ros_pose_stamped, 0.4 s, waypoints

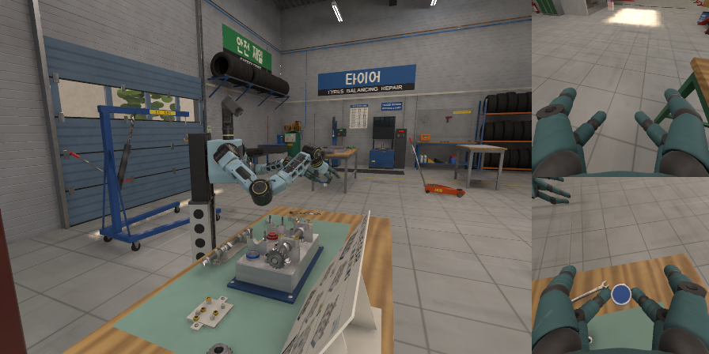R 568 -150 217, 42 60 -68, 82 -57 0, 112, tips 19 -66 131, 19 66 131, -19 22 132, -19 -20 131. L 607 296 145, 87 -15 -47, -17 -99 0, 112, tips 19 66 131, 19 -66 131, -19 -28 131, -19 29 131. Base. Camera 274 -1517 463, -1 99 -17, 100 1 -1
right_pose: {position: {x: 0.5682, y: -0.1503, z: 0.2168}, orientation: {x: -0.811, y: -0.424, z: -0.358, w: 0.185}}
right_gripper: {position: 0.1117}
right_thumb: {thumb_x: 0.0186, thumb_y: -0.0664, thumb_z: 0.1314}
right_index: {index_x: 0.0186, index_y: 0.0657, index_z: 0.1307}
right_middle: {middle_x: -0.0186, middle_y: 0.0218, middle_z: 0.1321}
right_ring: {ring_x: -0.0186, ring_y: -0.0200, ring_z: 0.1311}
left_pose: {position: {x: 0.6068, y: 0.2962, z: 0.1445}, orientation: {x: 0.854, y: -0.072, z: 0.513, w: 0.044}}
left_gripper: {position: 0.1117}
left_thumb: {thumb_x: 0.0186, thumb_y: 0.0662, thumb_z: 0.1310}
left_index: {index_x: 0.0186, index_y: -0.0662, index_z: 0.1310}
left_middle: {middle_x: -0.0186, middle_y: -0.0282, middle_z: 0.1313}
left_ring: {ring_x: -0.0186, ring_y: 0.0289, ring_z: 0.1310}
base: {forward: 0.0000, left: 0.0000, turn_left: 0.000}

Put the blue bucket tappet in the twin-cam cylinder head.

right_pose: {position: {x: 0.5674, y: -0.1041, z: 0.2325}, orientation: {x: -0.758, y: -0.516, z: -0.331, w: 0.223}}
right_gripper: {position: 0.1114}
right_middle: {middle_x: -0.0186, middle_y: 0.0063, middle_z: 0.1275}
right_ring: {ring_x: -0.0186, ring_y: -0.0070, ring_z: 0.1271}
left_pose: {position: {x: 0.6067, y: 0.2968, z: 0.1443}, orientation: {x: 0.854, y: -0.072, z: 0.513, w: 0.045}}
left_index: {index_x: 0.0186, index_y: -0.0661, index_z: 0.1305}
left_middle: {middle_x: -0.0186, middle_y: -0.0289, middle_z: 0.1308}
left_ring: {ring_x: -0.0186, ring_y: 0.0291, ring_z: 0.1311}
base: {forward: 0.0000, left: 0.0001, turn_left: 0.000}
